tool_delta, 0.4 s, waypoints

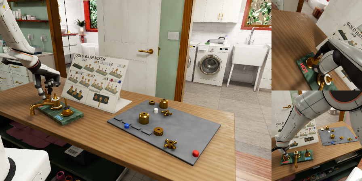R -485 387 912, 0 100 1, 17 -1 99, 18, tips 19 39 177, 24 93 178, 9 63 99, -14 59 88, -31 58 79. Base. Camera 464, 1 36 93, 100 -2 0

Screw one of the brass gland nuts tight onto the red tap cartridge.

R501500500500500500507t500495500i499504500m500500500r500500500l500500500 B500500500
